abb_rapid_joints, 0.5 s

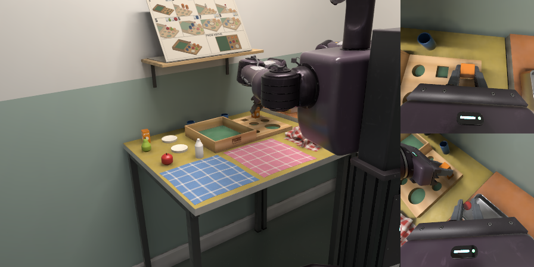R joints 101 40 -108 63 -46 34 67, 698 -198 116, 31 57 -76, 87 -49 0, 19. L joints 90 -8 -99 45 -67 -30 152, 708 -29 55, 62 15 -77, 23 -97 -1, 29. Torso joints 600. Base. Camera -700 697 539, 89 -28 -35, -31 -95 -6
T_ROB_R: MoveAbsJ [101.2,40.2,-108.1,63.4,-46.4,33.7,67.1], vmax, fine, tool0;
T_ROB_R: g_MoveTo 18.8;
T_ROB_L: MoveAbsJ [90.2,-7.6,-98.9,45.0,-66.6,-30.1,152.2], vmax, fine, tool0;
T_ROB_L: g_MoveTo 29.4;
Set_torso [600.0];
Set_base [0.0,0.0,0.0];

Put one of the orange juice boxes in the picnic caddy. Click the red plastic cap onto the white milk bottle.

T_ROB_R: g_MoveTo 9.8;
T_ROB_L: MoveAbsJ [89.6,-7.9,-99.2,44.6,-66.0,-30.3,152.0], vmax, fine, tool0;
T_ROB_L: g_MoveTo 48.5;
Set_base [-0.2,0.2,0.0];
